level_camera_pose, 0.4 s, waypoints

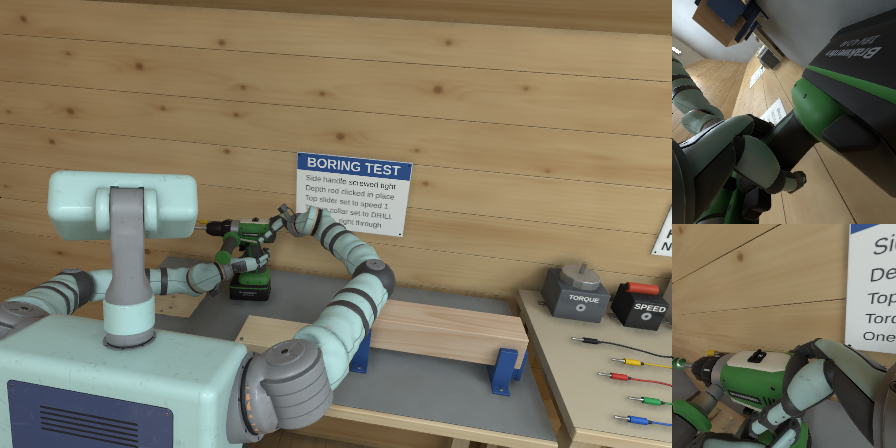R -179 560 1084, -83 55 0, 0 0 100, 81, tips 13 -9 104, 18 87 105, 4 87 106. L -199 639 1105, 22 -3 98, -97 14 22, 36, tips 13 -15 104, 18 -67 105, 4 -61 104. Base. Camera 776, 2 43 90, 100 -5 0
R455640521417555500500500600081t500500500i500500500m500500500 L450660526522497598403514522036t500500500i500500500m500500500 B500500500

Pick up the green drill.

R465633519418557500501501600081i500499501m500501500 L450658526521497598403514521021t502464489i499520497m500519492
